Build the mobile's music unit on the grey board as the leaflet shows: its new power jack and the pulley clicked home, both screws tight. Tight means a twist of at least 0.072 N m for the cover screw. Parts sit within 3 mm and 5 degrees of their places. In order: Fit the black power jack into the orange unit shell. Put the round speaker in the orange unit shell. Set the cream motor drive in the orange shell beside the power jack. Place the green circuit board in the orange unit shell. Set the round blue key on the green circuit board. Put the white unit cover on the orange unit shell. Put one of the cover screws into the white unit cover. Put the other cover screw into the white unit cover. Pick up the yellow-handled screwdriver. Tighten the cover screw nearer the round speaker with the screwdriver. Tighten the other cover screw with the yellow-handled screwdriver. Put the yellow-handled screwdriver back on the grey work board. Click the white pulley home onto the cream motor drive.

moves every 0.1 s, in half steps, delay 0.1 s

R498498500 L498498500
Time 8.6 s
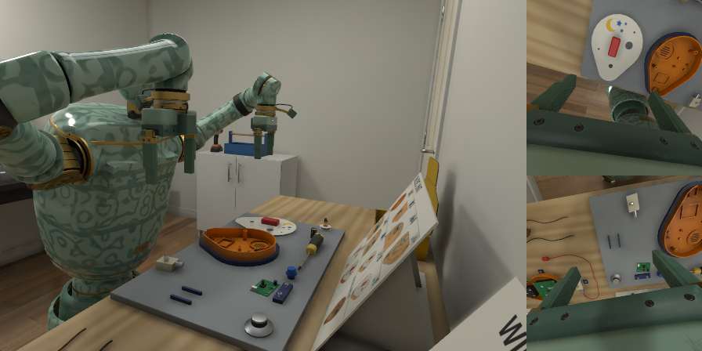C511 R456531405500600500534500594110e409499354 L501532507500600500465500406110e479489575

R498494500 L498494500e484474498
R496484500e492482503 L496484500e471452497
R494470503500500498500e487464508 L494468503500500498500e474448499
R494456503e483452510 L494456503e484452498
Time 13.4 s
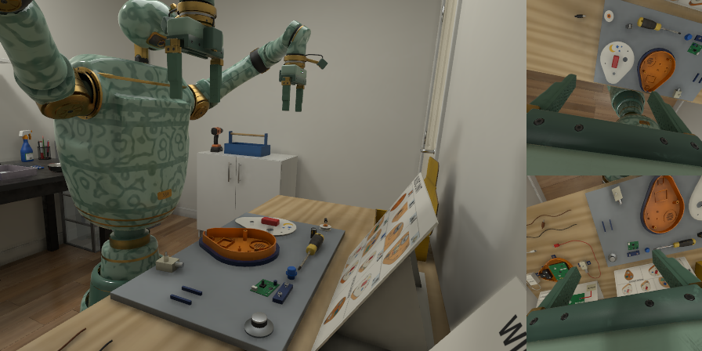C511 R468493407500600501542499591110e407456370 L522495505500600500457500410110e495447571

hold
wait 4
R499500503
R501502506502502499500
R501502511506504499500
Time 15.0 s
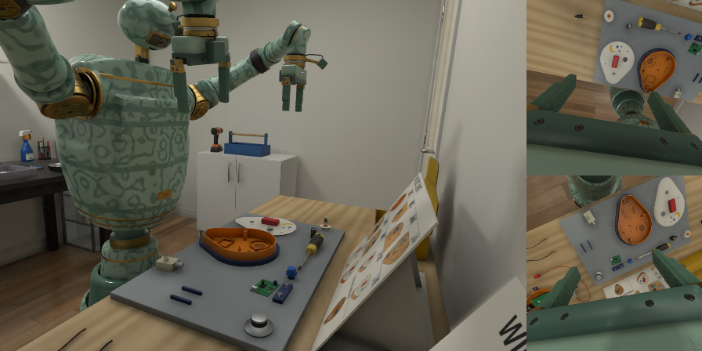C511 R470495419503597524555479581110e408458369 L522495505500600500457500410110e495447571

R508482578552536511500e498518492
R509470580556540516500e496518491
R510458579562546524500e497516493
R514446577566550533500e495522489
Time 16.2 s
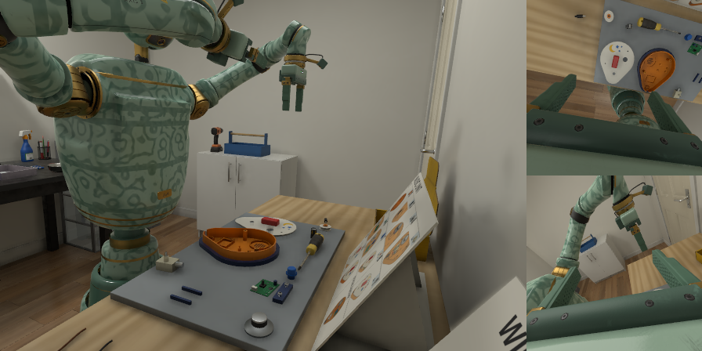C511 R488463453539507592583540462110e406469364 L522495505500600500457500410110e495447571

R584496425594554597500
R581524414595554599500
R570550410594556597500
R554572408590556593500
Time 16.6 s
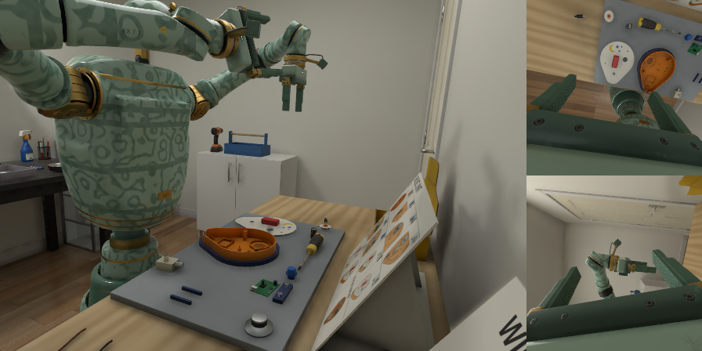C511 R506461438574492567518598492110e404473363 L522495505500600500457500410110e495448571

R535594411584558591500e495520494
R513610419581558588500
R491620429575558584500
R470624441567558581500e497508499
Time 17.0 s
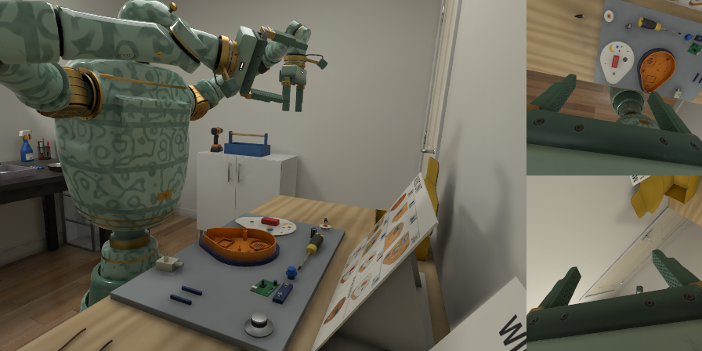C511 R515480420593518533465575556110e403477362 L522495504500600500457500410110e495448571

R451624452560560580500e496508497
R434618462552558577500e499512498
R420608471543554573500e496512497
R413596479534552568500e499512498
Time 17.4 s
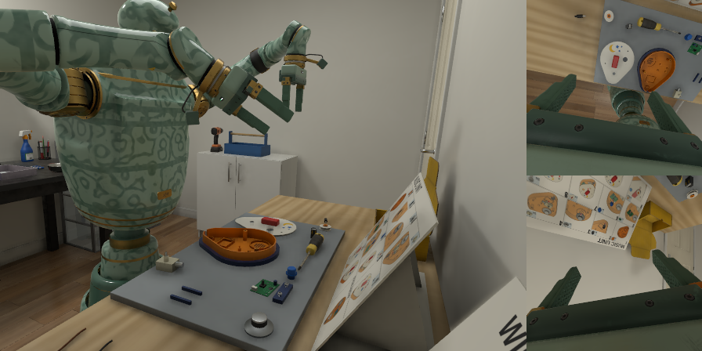C511 R505506410580559513470519594110e402480361 L522495505500600500457500410110e495447571

R408580483526550565500e502508499
R406566489519544560500e499508498
R408554492514540553500e500506500
R414544492509536549500e500504500
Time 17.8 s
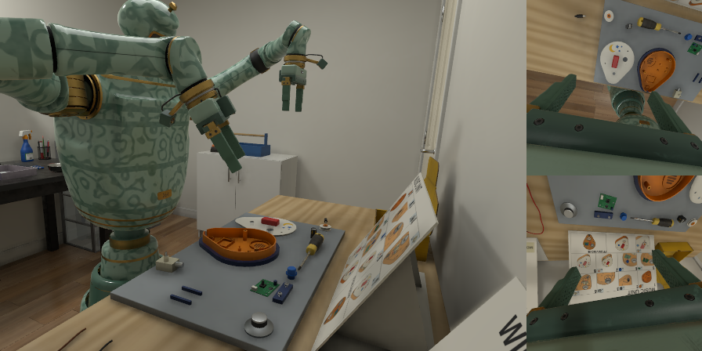C511 R487524406548587506504491600110e401482360 L522495505500600500457500410110e495448571

R421532493505530544500e499506498
R429524494503524539500e503506501
R438516496500522533500e499504498
R447512496499518527500e500502500
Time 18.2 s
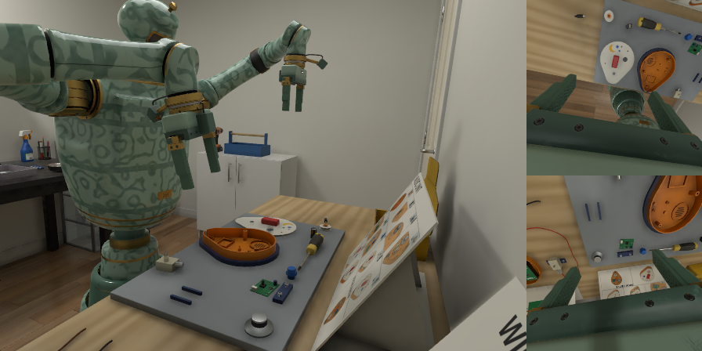C511 R470532404520598503529491595110e400484360 L522495505500600500457500410110e495447571

R456508496499514522500e500502500
R465504496498510519500e499502498
R474502497498506514500e505502502
R486500498499504507500
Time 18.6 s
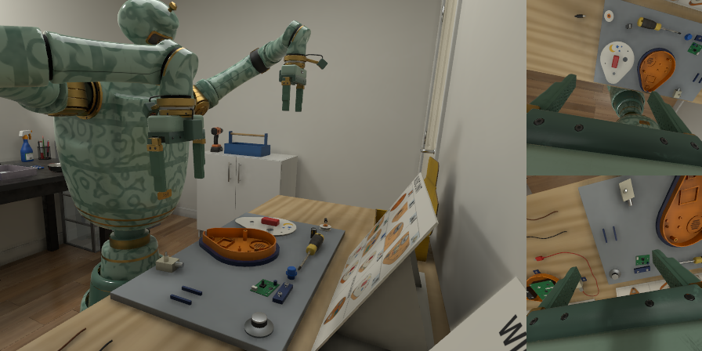C511 R460534403504600501540498592110e400485360 L522495505500600500457500410110e495448571

R493500499499502503500
hold
hold
hold
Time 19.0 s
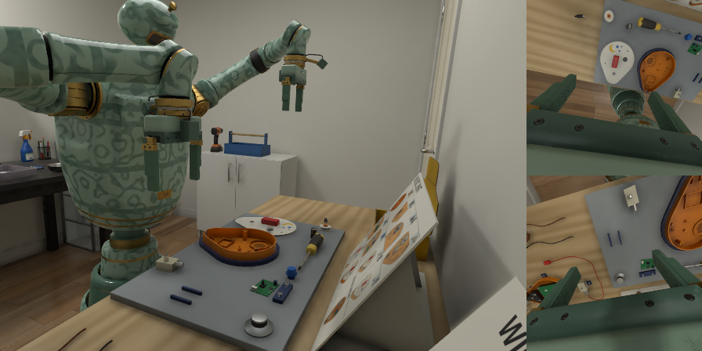C511 R458534403500600500542500591110e400485360 L522495505500600500457500410110e495447571

R510510493500500500460 L503516496500504500460
R525524484500500500460 L508536489500508500460
R552546469500500500460 L517568481500518500460
R573562457 L523592474500530500474
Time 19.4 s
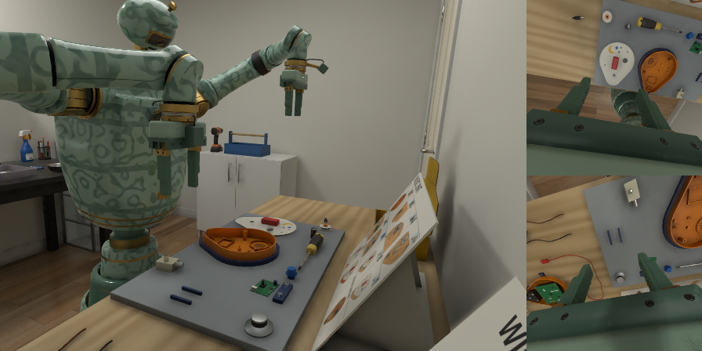C511 R461536401500600500542500591070e401486360 L523498504500600500455500411070e497449570

R583572450500500500500 L527606472500540500500
R584576448 L528610469500546500500
R585578447 L528610469499552498500
R587578446 L526610470497556499500
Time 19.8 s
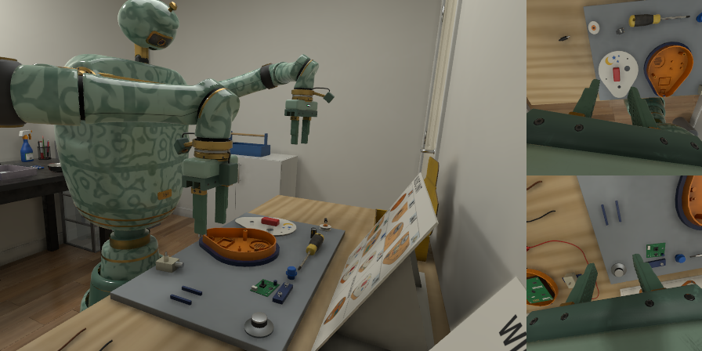C511 R480553390499600501542500591055e411495363 L529522497500600501429500429044e505462565

R586580449499498498500 L526610470497558499500
R581584451 L527610472499558498500
R564584461 L526610470499558498500
R543580473 L526608470500556500500
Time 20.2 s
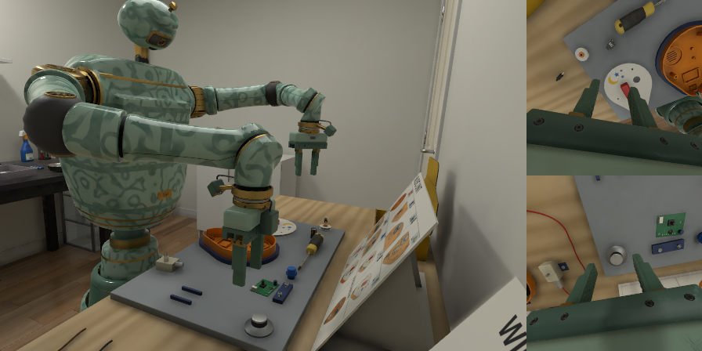C511 R497571380498600501541499591055e425505371 L535546490500600501406500465044e511478559

R523562487 L526610470500554500500
R507540497 L525612473499548498500
R500518500 L518606478499538498500
L513592485499528498500e494554468
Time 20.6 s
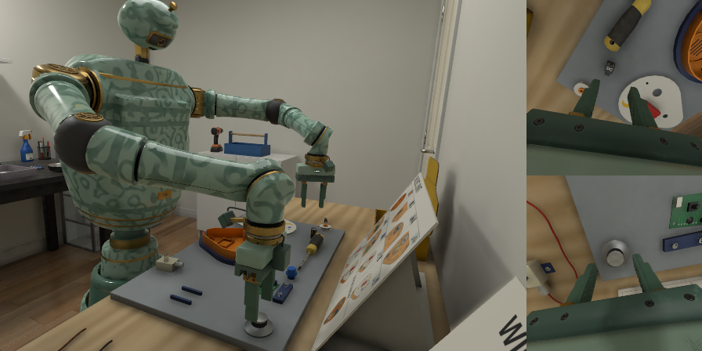C511 R501582377499600501541500591055e431513378 L541569484499600501400499501044e513495549

L507566492498518496500
L504540498498510496500
L500518500
hold
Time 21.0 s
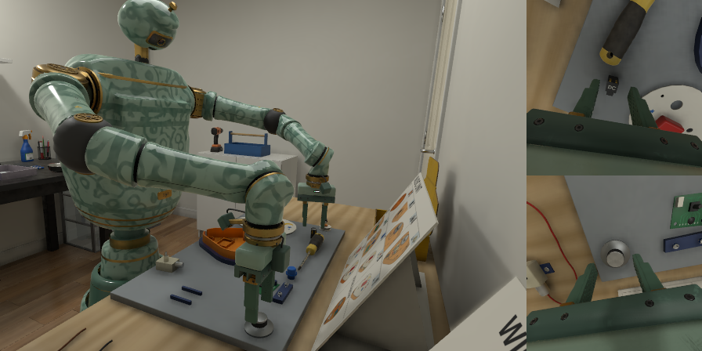C511 R501583377500600501541500591055e430513378 L542581482500600500401500513044e512504544

hold
L501498502500500500500
hold
L500498500
hold
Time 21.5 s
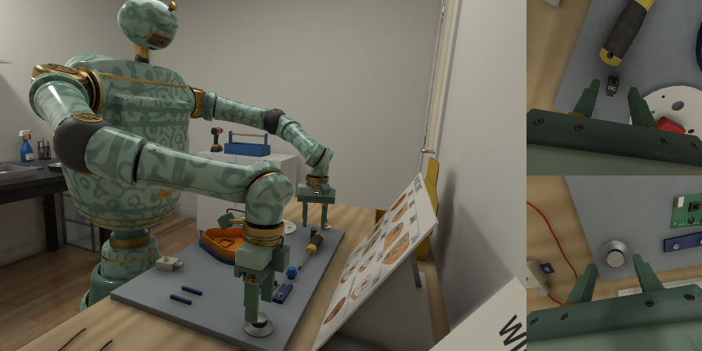C511 R501583377500600501541500591055e430513378 L542582482500600500401500513044e512505544

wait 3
L498498501
hold
hold
L502506499500504500500
L503512496500506500500
L501520497
L499524498
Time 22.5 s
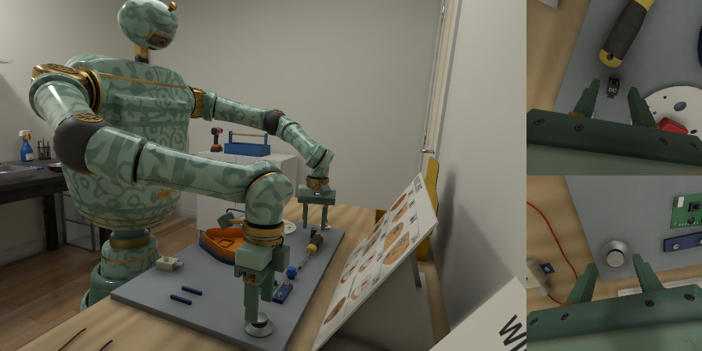C511 R501583377500600500541500591055e430513378 L543583482500600500401500515044e511506543

L497520499
L498510501
L499504503
hold
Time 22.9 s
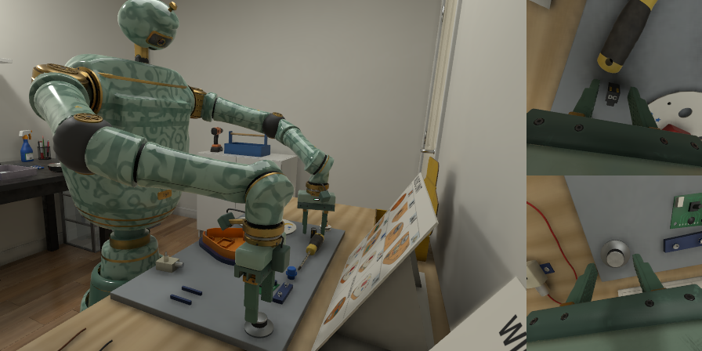C511 R501583377500600501541500591055e430513378 L543587482500600500401500516044e511508542

hold
L500498500500500500460
L500498500500500500460
L500498500500502500474
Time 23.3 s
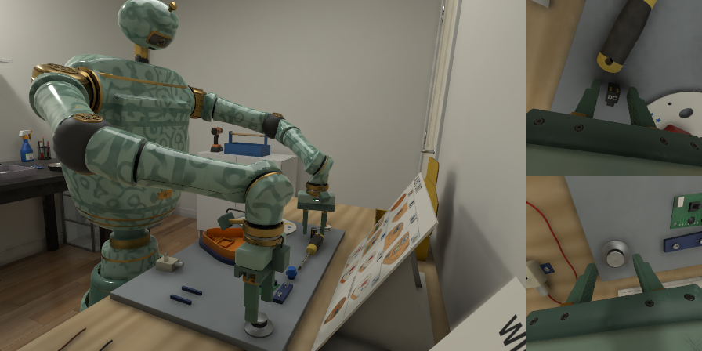C511 R501583377500600501541500591055e430513378 L543588482500600500401500516026e511508542

hold
hold
hold
L498482501
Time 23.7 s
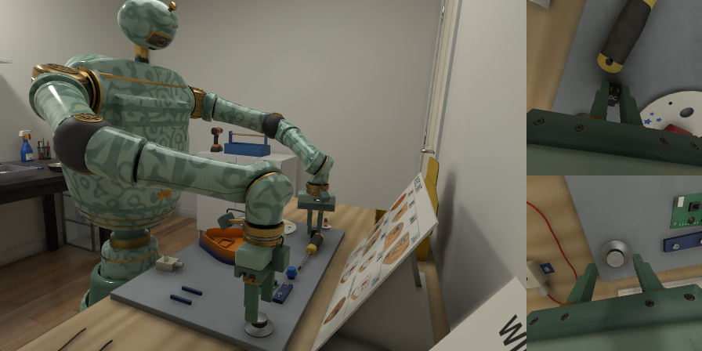C511 R501583377500600501541500591055e430513378 L543588482500600500401500516017e511508542

L497462499500498500500
L490430498500496500500
L475412494498492501500
L444420489500482500500
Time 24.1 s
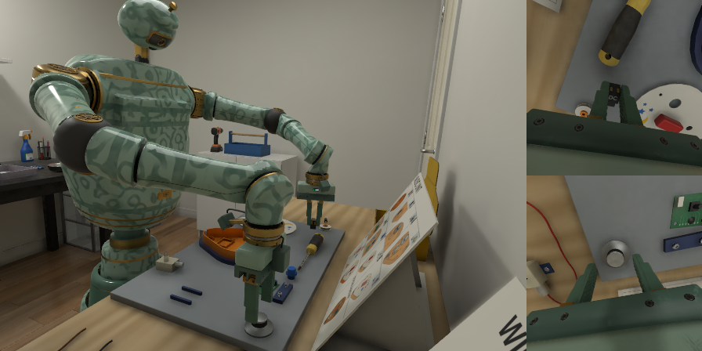C511 R501583377500600501541500591055e430513378 L541577481501600500401501514017e512504544

L411442484501468502500e505448511
L392468482501458502500e504456503
L387488480499450503500
L386498478499446503500
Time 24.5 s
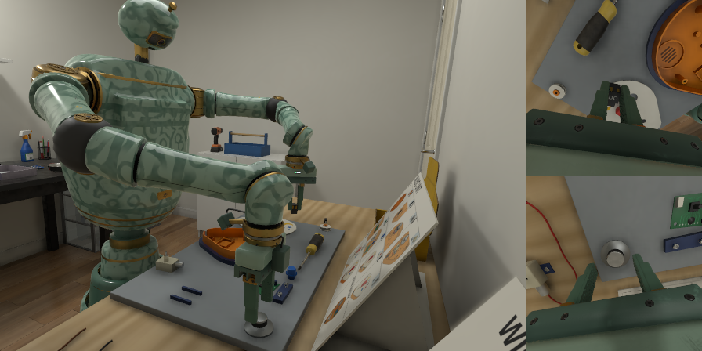C511 R501583377500600501541500591055e430513378 L523567478501600500401501490017e513493548

L389498479501442502500
L389498479501440502500
L389498479499440503500
L389498479499442503500
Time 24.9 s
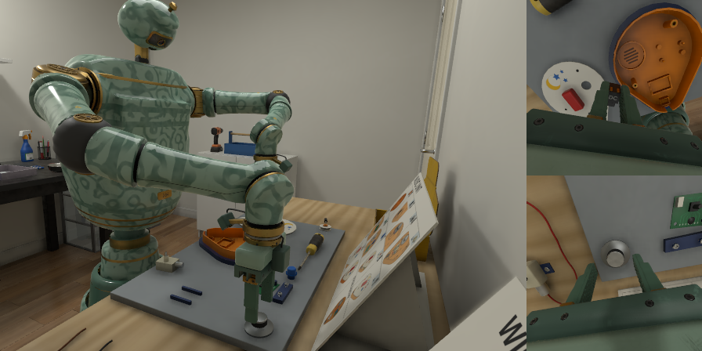C511 R501583377500600501541500591055e430513378 L500567474501600500414501449017e513488542

L387500480499444503500
L385502481500446500500
L390510481500452500500
L408526483499460503500
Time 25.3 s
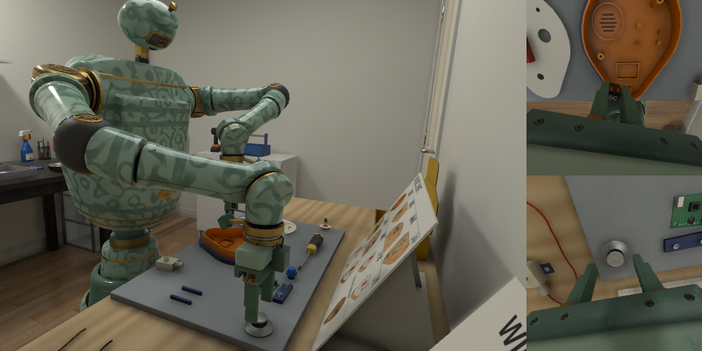C511 R501583377500600500541500591055e430513378 L479568471501600500438501422017e511484529

L431544488499470503500
L463544495498482501500
L487532500498492501500
L498516501
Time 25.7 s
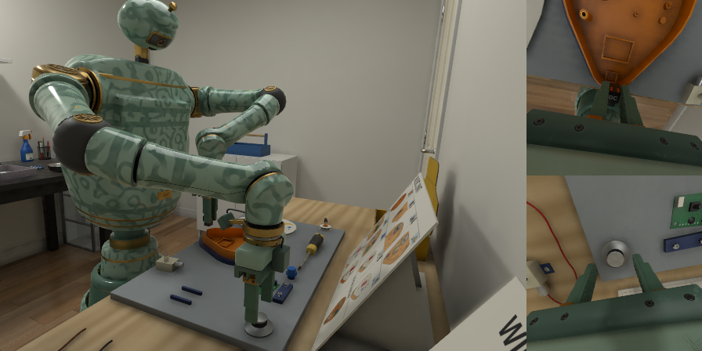C511 R501583377500600501541500591055e430513378 L464576468500600500457500410017e507487516

L500506500500498500500
L500500500
hold
L501498502
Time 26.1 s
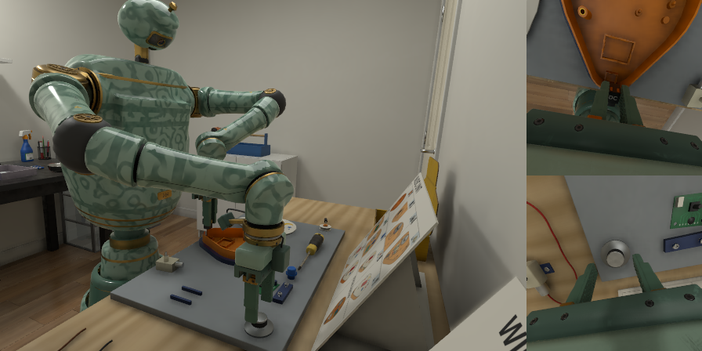C511 R501583377500600501541500591055e430513378 L464578468500600500458500409017e507489516

L503498505
L503500507500498500500
L503504505
L501508502
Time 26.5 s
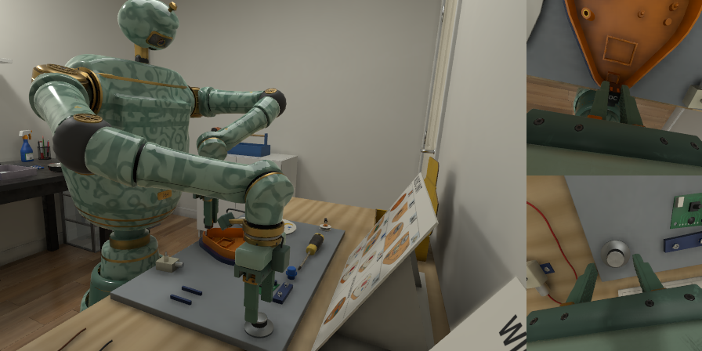C511 R501583377500600501541500591055e430513378 L465578469500600500459500409017e507489517

L500510500
L500510500
L498510501
L498510501
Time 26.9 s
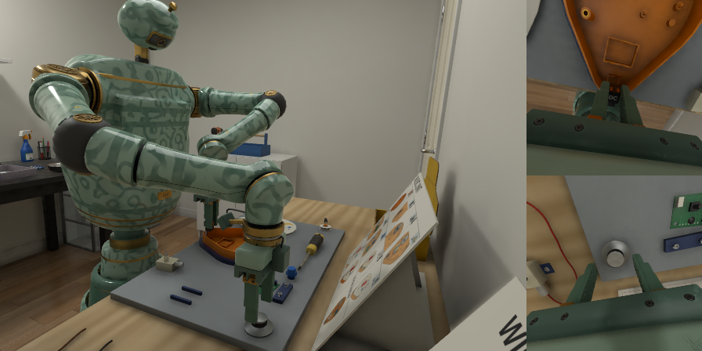C511 R501583377500600501541500591055e430513378 L465580469500600500459500409017e507491517

L498510501
L500508500
L500510500
L498510501
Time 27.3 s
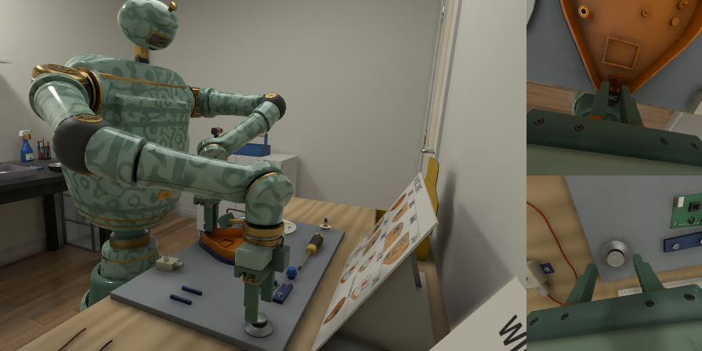C511 R501583377500600501541500591055e430513378 L465582469500600500459500409017e507492517

L498510501
L500510500
L500510500
L498508501
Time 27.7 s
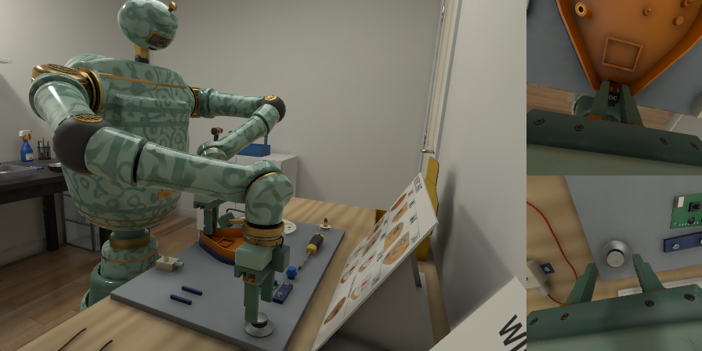C511 R501583377500600501541500591055e430513378 L465585469500600500459500409017e507494516

L498508501
L499510503
hold
L500498500
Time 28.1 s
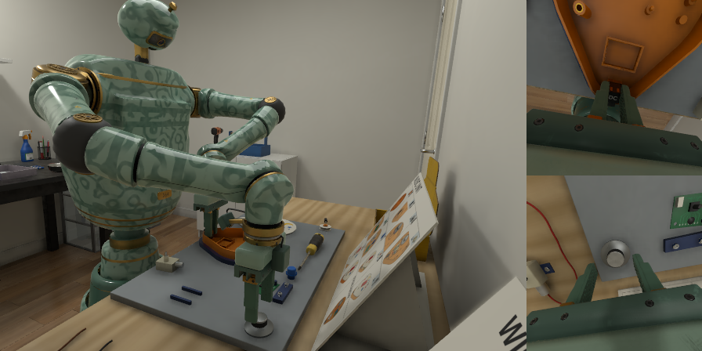C511 R501583377500600500541500591055e430513378 L465586469500600500459500409017e507496516

hold
hold
hold
hold
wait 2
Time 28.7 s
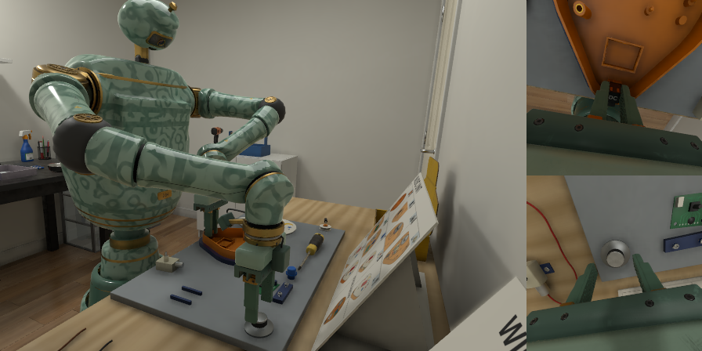C511 R501583377500600501541500591055e430513378 L465586469500600500459500409017e507496516

hold
hold
L498502501
L498506501
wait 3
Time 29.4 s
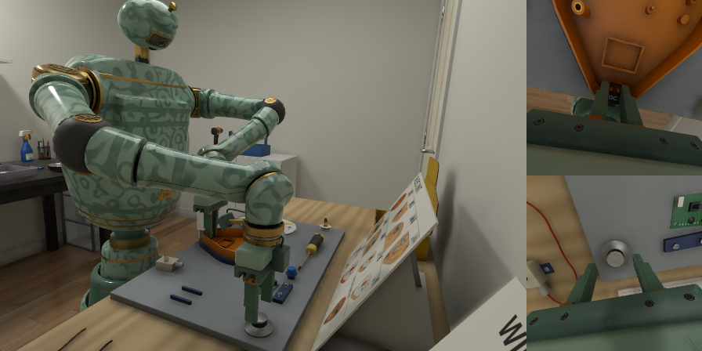C511 R501583377500600501541500591055e430513378 L465587469500600500459500409017e507496516

L501508502
L501516502
L500516500
L500520500
hold
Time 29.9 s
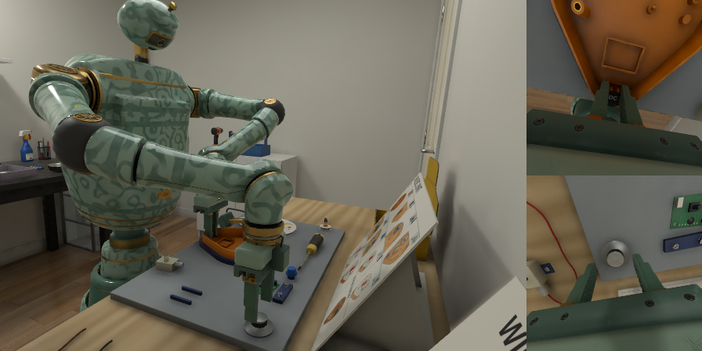C511 R501582377500600500541500591055e430513378 L465587469500600500459500409017e507497516

hold
L499508503
L499498503
L498494501
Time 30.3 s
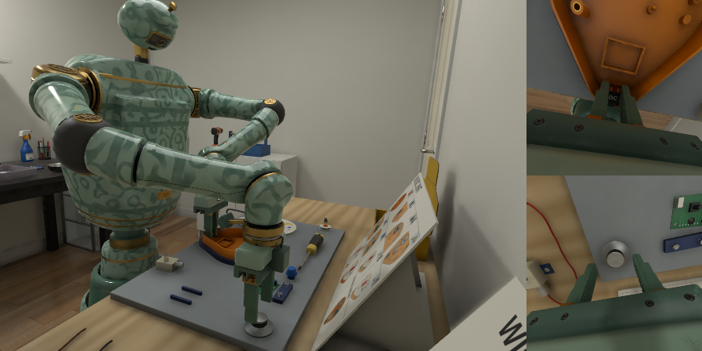C511 R501583377500600501541500591055e430513378 L465588469500600500459500409017e507497516

L500494500
L500498500
L500504500
hold
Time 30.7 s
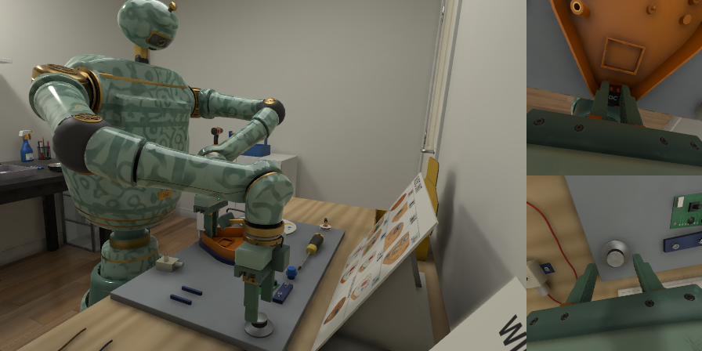C511 R501583377500600500541500591055e430513378 L465588469499600500459500409017e507497516

hold
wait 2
R501506502 L500500500499500498510
R502516504 L500500500499500498506
R500524504
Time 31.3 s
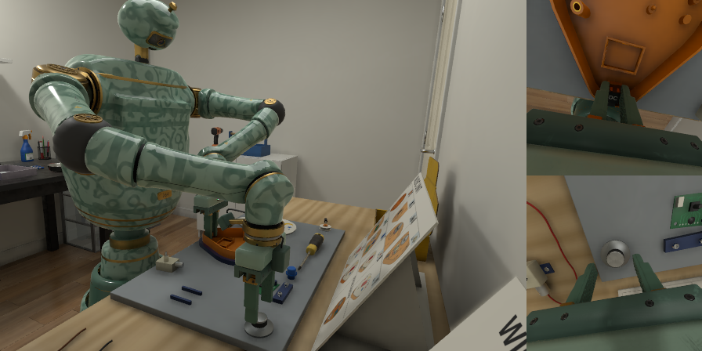C511 R501583377500600500541500591055e431513378 L465588469500600500459500409017e507497516

R499526503 L500498500
R500520500 L500482500
R500512500 L502460504
L517436518
